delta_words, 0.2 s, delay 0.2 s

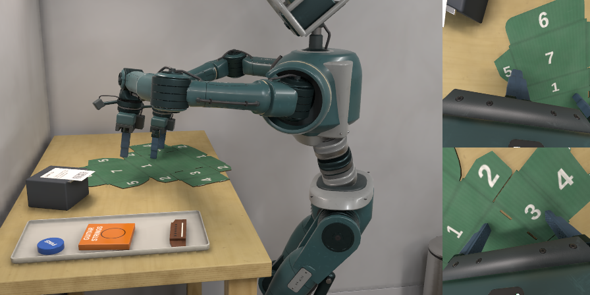R -213 496 1703, -15 99 1, 9 0 100, 110. L -274 425 1432, -15 99 -3, 0 3 100, 0. Base. Camera 512, 0 27 96, 100 0 0

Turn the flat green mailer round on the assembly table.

R right 24 down 12 away 6 cw 13 open 1 L away 1 tipaway 0 B500500500
